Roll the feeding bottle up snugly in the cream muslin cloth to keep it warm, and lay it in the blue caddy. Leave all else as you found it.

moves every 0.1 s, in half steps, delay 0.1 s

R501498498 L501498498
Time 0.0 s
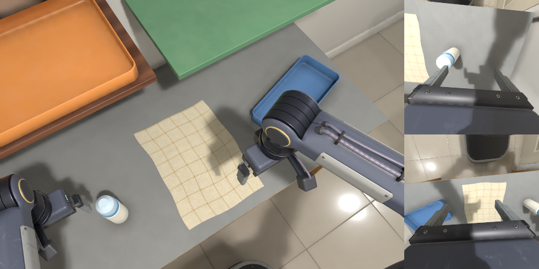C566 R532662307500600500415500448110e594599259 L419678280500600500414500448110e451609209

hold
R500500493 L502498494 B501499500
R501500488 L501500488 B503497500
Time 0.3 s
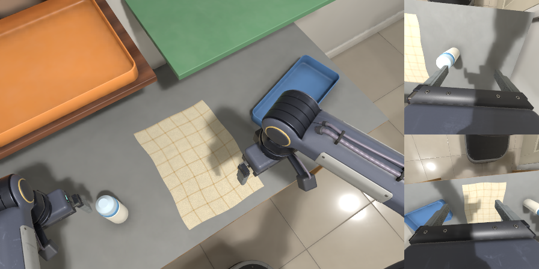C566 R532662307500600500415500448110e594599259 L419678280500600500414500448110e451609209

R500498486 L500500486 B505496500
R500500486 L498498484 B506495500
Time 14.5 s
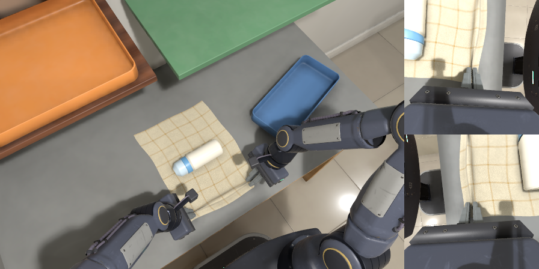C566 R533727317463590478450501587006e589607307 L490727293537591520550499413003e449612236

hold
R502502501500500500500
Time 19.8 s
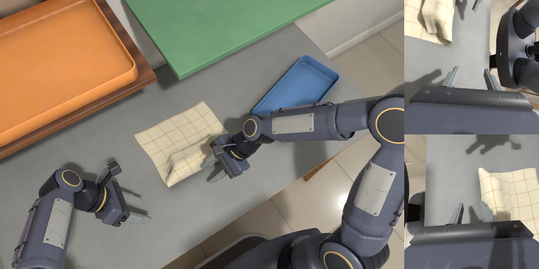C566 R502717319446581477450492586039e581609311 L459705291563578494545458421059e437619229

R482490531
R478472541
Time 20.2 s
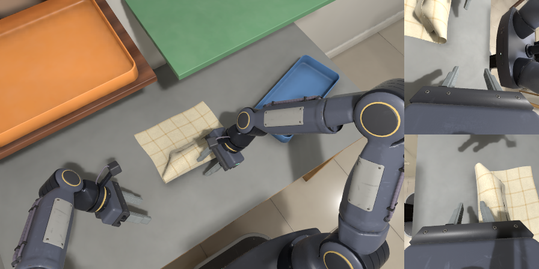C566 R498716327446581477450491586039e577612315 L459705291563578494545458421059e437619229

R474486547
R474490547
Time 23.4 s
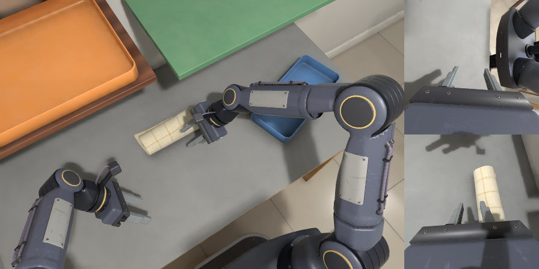C566 R485714348438578489452474584039e572617321 L459705291563578494545458421059e437619229

R487532523
R479488539
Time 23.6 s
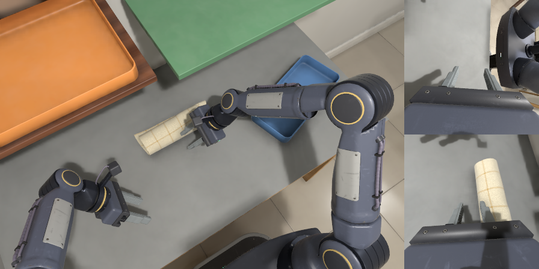C566 R484721349439578488452475584039e571621324 L459705291563578494545458421059e437619229

R473472544
R472476549
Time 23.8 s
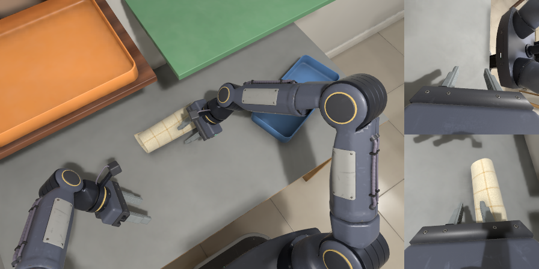C566 R482718354438578488452475584039e568623325 L459705291563578494545458421059e438619229

R471482551
R471486551
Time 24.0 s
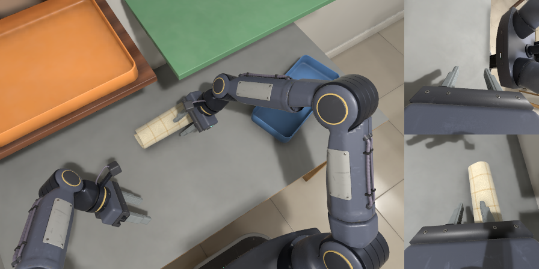C566 R478716359439578488452475584039e565624326 L459705291563578494545458421059e438619229

R472494553
R470498557
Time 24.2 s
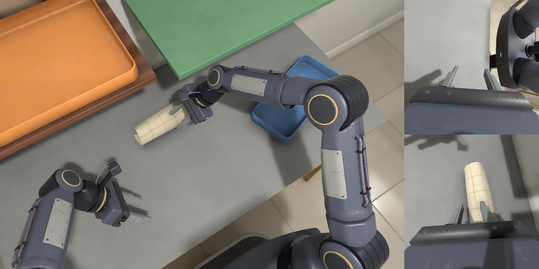C566 R475714365438578488452474584039e562627327 L459705291563578494545458421059e437619229

R472504553
R474510550
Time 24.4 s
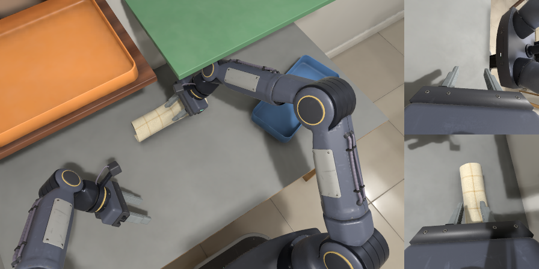C566 R471713372438578488452474584039e559631329 L459705291563578494545458421059e437619229

R486512529501500498500
hold
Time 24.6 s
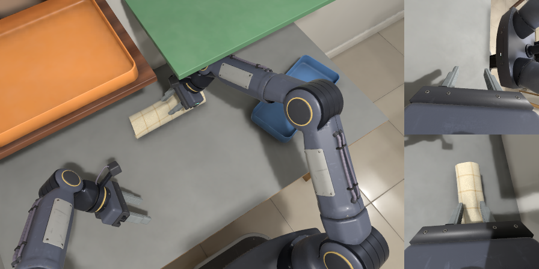C566 R468714377438578489452474584040e555635331 L459705291563578494545458421059e437619229

hold
hold
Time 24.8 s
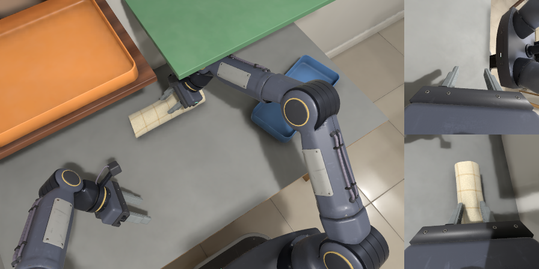C566 R468714377438578489452474583040e554637332 L459705291563578494545458421059e437619229

hold
R502500497500500500540
R501498498500500500540
R503504499498500499540
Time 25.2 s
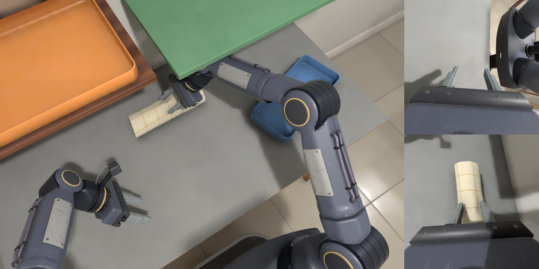C566 R468714377438578489452474583040e554636331 L459705291563578494545458421059e437619229

R504512501498500499536
R509526508
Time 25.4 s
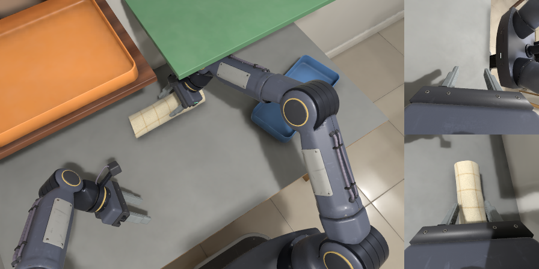C566 R468715377439578488451475584068e554637332 L459705291563578494545458421059e438619229

R509536515
R508530513
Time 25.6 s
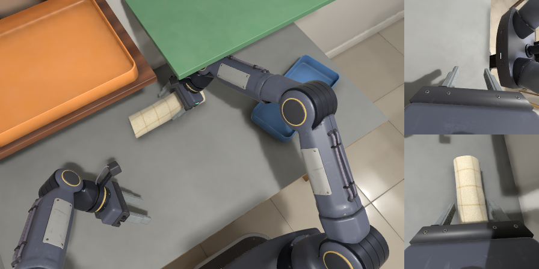C566 R469719379439578488451475584082e554639333 L459705291563578494545458421059e438619229

R506520506
R503508502
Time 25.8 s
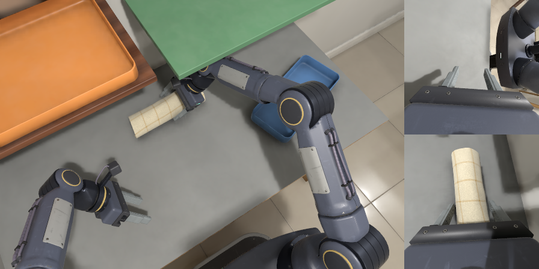C566 R470722380439578488451475584082e553641334 L459705291563578494545458421059e438619229

hold
hold
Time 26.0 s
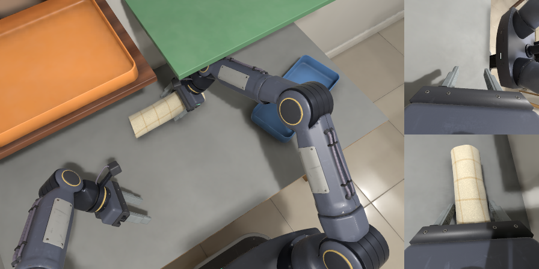C566 R470723380439578488451475584082e553642335 L459705291563578494545458421059e438619229

R501498498502500501460
R501498498502500501460
R501498498500500500460
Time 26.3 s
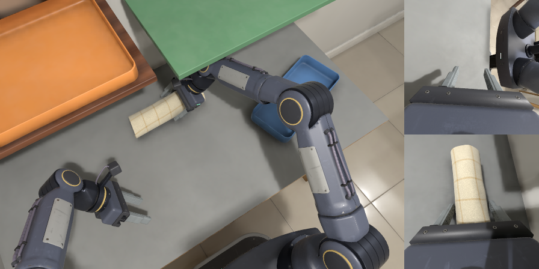C566 R470723380439578489452474584082e554642335 L459705291563578494545458421059e438619229

hold
R501500498500500500468
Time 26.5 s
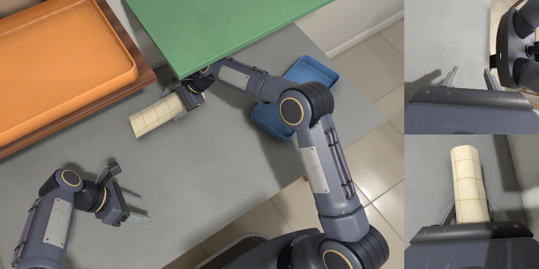C566 R470723380439578489452474584073e554642335 L459705291563578494545458421059e438619229

hold
hold
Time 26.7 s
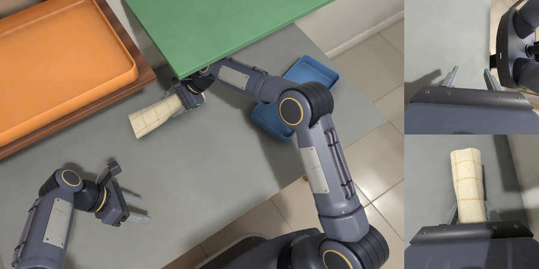C566 R470723380439578489452474584058e553642335 L459705291563578494545458421059e438619229

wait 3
R520472499
R540446500500496500500
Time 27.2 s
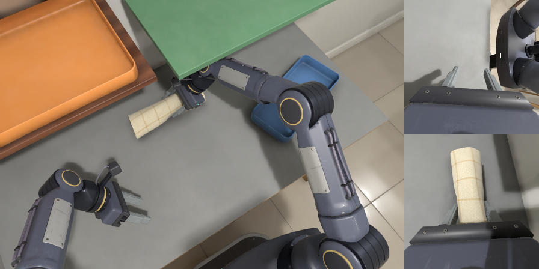C566 R470723380439578489452474584058e554642335 L459705291563578494545458421059e438619229

R560436504498494499500
R574446501498492499500
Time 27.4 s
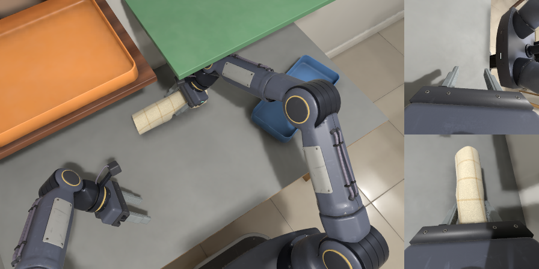C566 R474717381439578488451474583058e557638333 L459705291563578494545458421059e438619229

R589460503497492501500
R600472504496490499500
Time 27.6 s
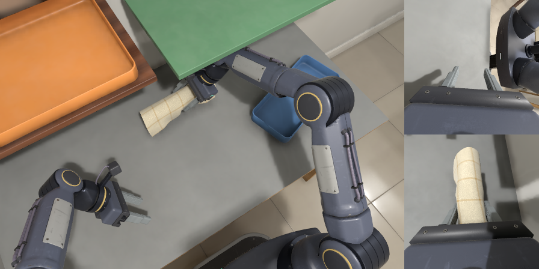C566 R482712381440579486448475582058e562634332 L459705291563578494545458421059e438619229

R608482504497488498500
R606486503498488499500
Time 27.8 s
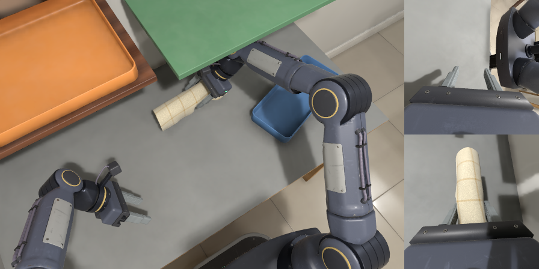C566 R493709381441579483445476580058e569631332 L459705291563578494545458421059e438619229

R610490503498490499500
R610492503497490498500
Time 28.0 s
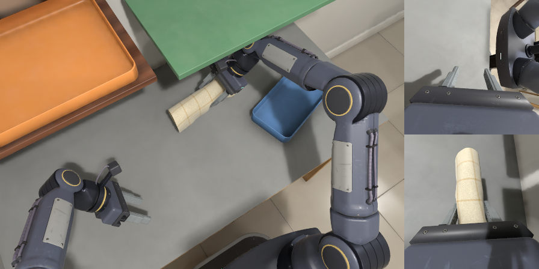C566 R505707382442579480442477578058e575629332 L459705291563578494545458421059e437619229

R608496504497488498500
R608498504498488499500
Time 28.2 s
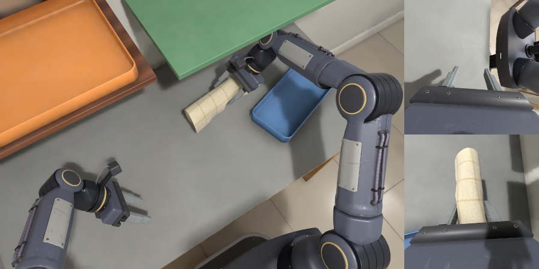C566 R517707382444579477438478576058e581628331 L459705291563578494545458421059e437619229

R606498503498490499500
R609498502497490498500
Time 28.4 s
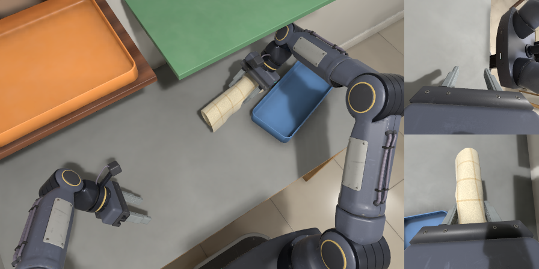C566 R528707383445579474435479573058e586628331 L459705291563578494545458421059e437619229

R608498504497488498500
R606498503497488498500
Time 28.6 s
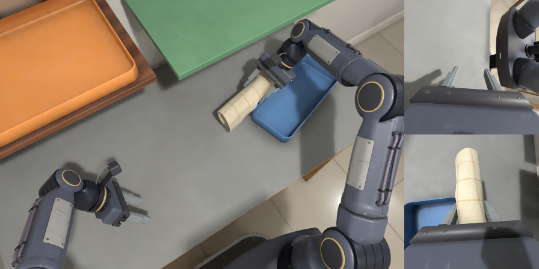C566 R541707384447580471432480571058e590629331 L459705291563578494545458421059e437619229

R608498504498490499500
R599498503498490499500
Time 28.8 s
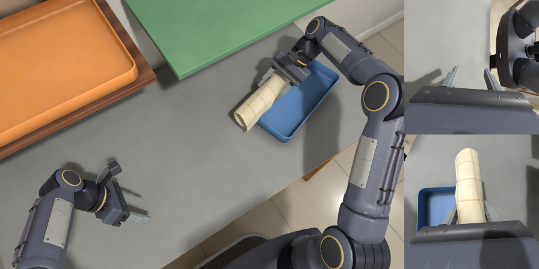C566 R552707384449580468429482568058e594630331 L459705291563578494545458421059e438619229

R559498501
R518498498
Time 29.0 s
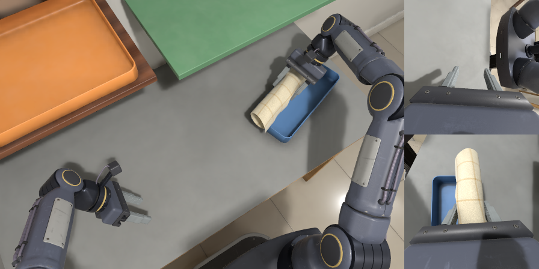C566 R564707385450580466426482565058e598632332 L459705291563578494545458421059e437619229

hold
hold
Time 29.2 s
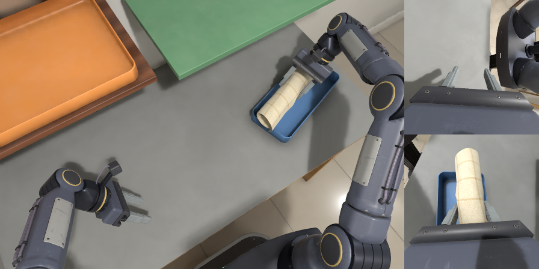C566 R566707385451580465426482565058e599632332 L459705291563578494545458421059e437619229

hold
hold
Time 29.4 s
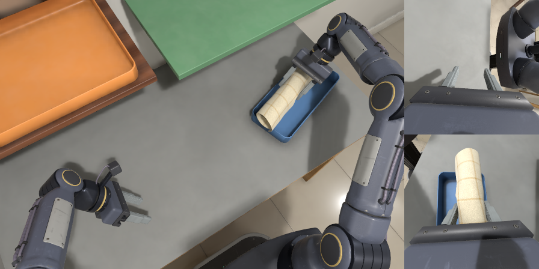C566 R566707385451580465426482565058e598632332 L459705291563578494545458421059e437619229

R497496498
hold
hold
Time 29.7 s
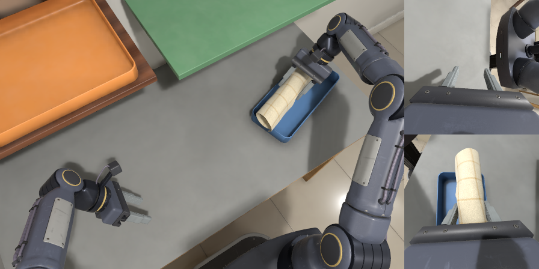C566 R566707385451580465426482565058e598632332 L459705291563578494545458421059e437619229

hold
R527500525
R551508546
